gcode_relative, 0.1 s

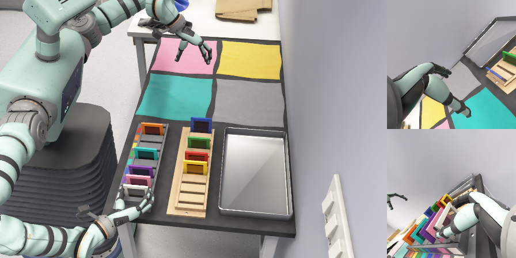R 386 -266 63, 3 100 0, 100 -3 -1, 64, tips 12 2 106, 17 78 106, 3 79 105. L 500 136 233, 0 0 -100, -100 0 0, 81, tips 13 10 103, 18 -89 104, 3 -90 105. Base. Camera 628 -935 973, -8 71 -70, 99 11 0

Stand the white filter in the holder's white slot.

T1 G91 G1 X0.0 Y0.0 Z0.0 A0.0 B0.0 C0.0 S49.5
T1 M100 (thumb) -0.4 -14.7 2.3
T1 M100 (index) 0.5 11.1 1.3
T1 M100 (middle) -0.1 2.7 1.1
